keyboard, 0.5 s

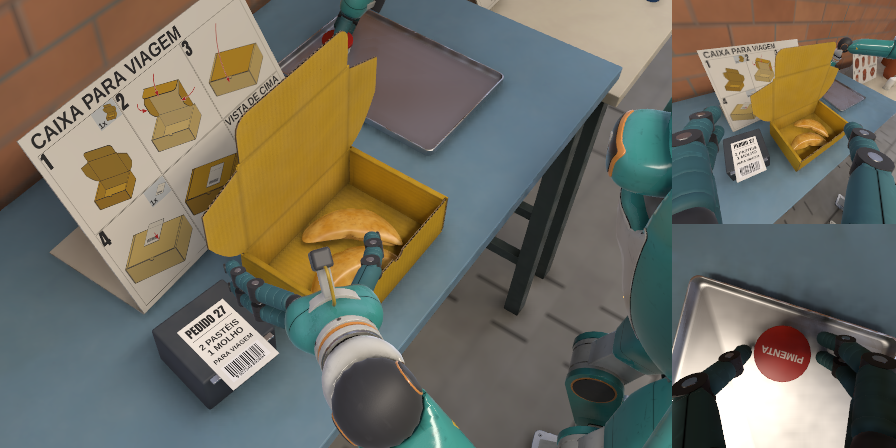R 7 988 1215, -31 95 9, 30 1 95, 70, tips 0 -44 146, 12 43 147, -12 43 146. L -29 702 509, -27 39 88, 95 -3 31, 126, tips 0 75 145, 12 -74 147, -12 -74 147. Base. Camera 1013, 0 78 62, 100 0 0

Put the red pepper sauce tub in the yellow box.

R> f1 x24 thumb 0 13 0 index 0 -13 0 middle 0 -13 0
